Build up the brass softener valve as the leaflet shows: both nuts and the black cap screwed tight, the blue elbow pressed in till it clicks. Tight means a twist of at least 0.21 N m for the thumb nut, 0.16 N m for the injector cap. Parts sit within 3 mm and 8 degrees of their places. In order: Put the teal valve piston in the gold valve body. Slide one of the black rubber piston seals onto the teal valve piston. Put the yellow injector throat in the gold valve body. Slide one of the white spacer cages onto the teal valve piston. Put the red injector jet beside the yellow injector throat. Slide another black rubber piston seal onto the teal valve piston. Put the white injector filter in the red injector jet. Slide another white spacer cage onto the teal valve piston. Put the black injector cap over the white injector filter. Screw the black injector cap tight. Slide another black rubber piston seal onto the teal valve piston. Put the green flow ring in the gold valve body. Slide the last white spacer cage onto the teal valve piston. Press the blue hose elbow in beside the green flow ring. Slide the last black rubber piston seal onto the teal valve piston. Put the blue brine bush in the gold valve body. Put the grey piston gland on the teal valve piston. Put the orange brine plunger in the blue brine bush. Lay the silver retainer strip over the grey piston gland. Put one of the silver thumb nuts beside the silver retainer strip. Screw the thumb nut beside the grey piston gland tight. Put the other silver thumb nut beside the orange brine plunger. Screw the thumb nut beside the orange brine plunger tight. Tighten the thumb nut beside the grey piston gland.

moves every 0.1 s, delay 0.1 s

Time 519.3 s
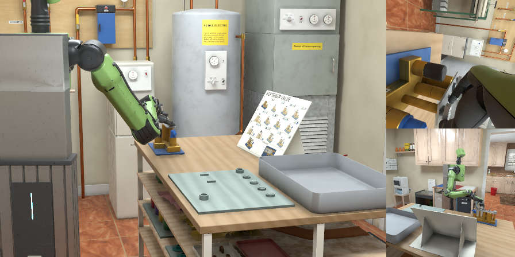C510 R479608885576549543450501587017t515525624i515570625m506544574r490540566e460594773

Rt500499500i499497500
Ri499496500
Ri500496500
Ri500496500
Ri500495500
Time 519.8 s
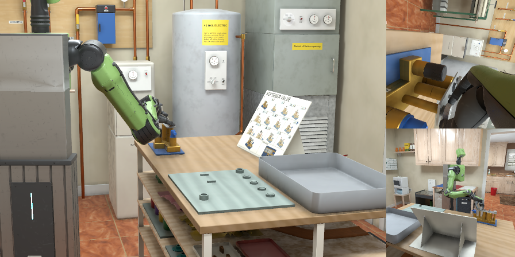C510 R479608886576549543450501587015t515524624i515565626m506544574r490540566e460594773

Rt501517496i502485496m500500499r500500498
Rt503533488i505470487m500500497r500500497
Rt505544479i508460477r500500497
Rm500500497r500500497
Rt505543479i506460476m500500497r500500497
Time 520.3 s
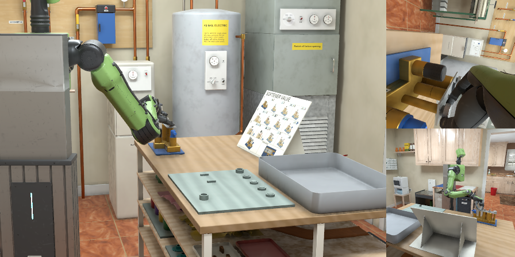C510 R479608885576549543450500587010t516528624i517563625m506544571r490540563e460594773

R500500501499503502500m500500497r500500497
R502498504494517516500m500500497r500500497
R503496506489530527500
R502497505491524521500m500500497r500501497
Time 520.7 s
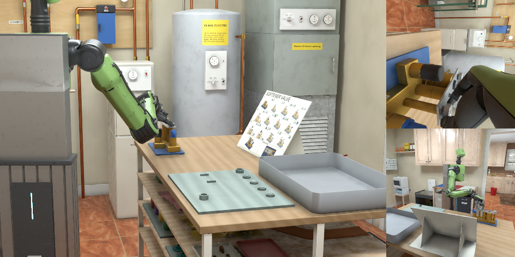C510 R479608886571567522471500596010t514528624i516563625m507544568r490540559e457593783

hold
R502499499t508544478i508462478m500500497r500501498
R502499499
Rt506534487i505469486r500501499
